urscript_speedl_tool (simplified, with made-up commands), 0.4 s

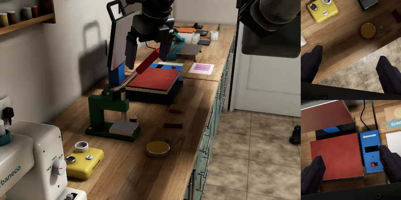R 74 237 1627, -52 85 7, 28 9 96, 94. L -10 257 821, -16 95 27, 83 -2 56, 94. Base. Camera 643, 0 42 91, 100 0 0

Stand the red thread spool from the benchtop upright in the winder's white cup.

right: speedl(in_tool([0.000, 0.000, 0.000, 0.00, 0.00, 0.00]), a=5)
right: rq_move(0)
left: speedl(in_tool([0.000, 0.000, 0.000, 0.00, 0.00, 0.00]), a=5)
left: rq_move(0)
set_base([-0.003, 0.015, 0.012])
